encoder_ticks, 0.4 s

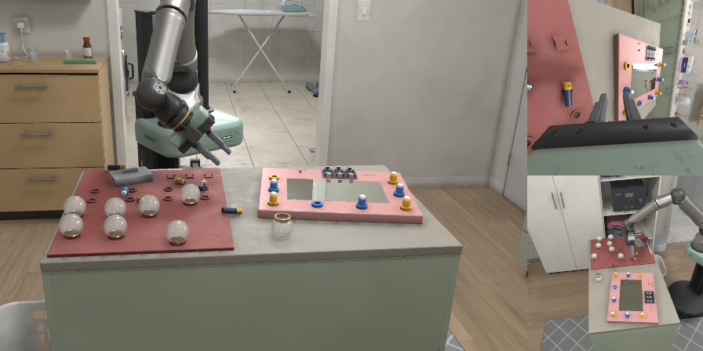R joints 30 39 -12 91 57 72 -37, 570 -211 104, 37 62 -69, 39 57 72, 29. Torso joints 501. Base. Camera 1679 -988 563, -72 60 -35, 63 78 3
2387,2497,1916,3089,2698,2866,1632,29,501,0,0,2048

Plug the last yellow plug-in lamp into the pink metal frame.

2423,2409,1923,3199,2644,2736,1259,29,501,0,0,2048
